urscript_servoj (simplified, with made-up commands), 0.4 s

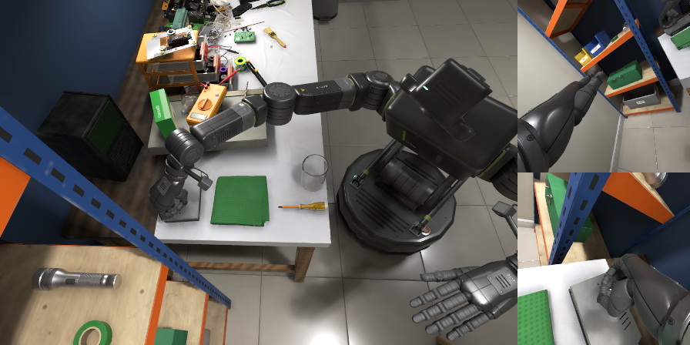R joints 130 28 -89 28 89 -65 1, 839 -361 779, 0 0 -100, 100 0 0, 0, tips 18 39 106, 19 52 107, 7 43 67, -10 42 60, -21 40 55. L joints 138 74 -75 128 78 -64 42, 558 227 879, 39 -14 -91, -85 31 -42, 30, tips 56 -104 75, 27 -144 97, 5 -154 101, -18 -145 98, -39 -121 88. Torso joints 21. Camera 847 73 1530, -30 -42 -86, -74 67 -7
right: servoj([2.2756, 0.4854, -1.5542, 0.4941, 1.5504, -1.1394, 0.0096])
right: rq_move(255)
right: set_thumb([0.018, 0.039, 0.106])
right: set_index([0.019, 0.052, 0.107])
right: set_middle([0.007, 0.043, 0.067])
right: set_ring([-0.010, 0.042, 0.060])
right: set_little([-0.021, 0.040, 0.055])
left: servoj([2.4089, 1.2927, -1.3029, 2.2416, 1.3545, -1.1167, 0.7275])
left: rq_move(174)
left: set_thumb([0.056, -0.104, 0.075])
left: set_index([0.027, -0.144, 0.097])
left: set_middle([0.005, -0.154, 0.101])
left: set_ring([-0.018, -0.145, 0.098])
left: set_little([-0.039, -0.121, 0.088])
set_torso([0.021])

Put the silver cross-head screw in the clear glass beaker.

right: servoj([2.2861, 0.4582, -1.5374, 0.4089, 1.5609, -1.1556, -0.0536])
right: rq_move(229)
right: set_thumb([0.018, 0.029, 0.108])
right: set_index([0.018, 0.063, 0.108])
right: set_middle([0.006, 0.043, 0.073])
right: set_ring([-0.011, 0.042, 0.064])
right: set_little([-0.021, 0.040, 0.057])
left: set_thumb([0.055, -0.103, 0.074])
left: set_middle([0.005, -0.155, 0.100])
left: set_little([-0.040, -0.123, 0.085])
